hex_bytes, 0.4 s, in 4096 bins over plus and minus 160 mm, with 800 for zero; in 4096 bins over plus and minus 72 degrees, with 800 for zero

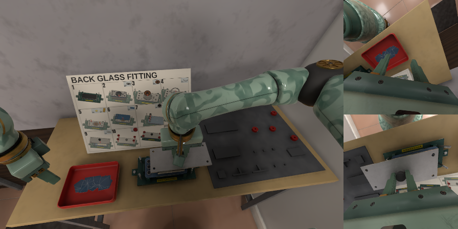R 27 449 223, 1 100 -1, -99 1 -12, 25. L -347 419 153, 0 100 -1, -79 1 62, 56. Base. Head -7 49. Camera 547, 0 75 66, 100 0 0

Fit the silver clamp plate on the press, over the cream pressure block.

841A378427FF802811FF58008008008008008007CA800800800800800
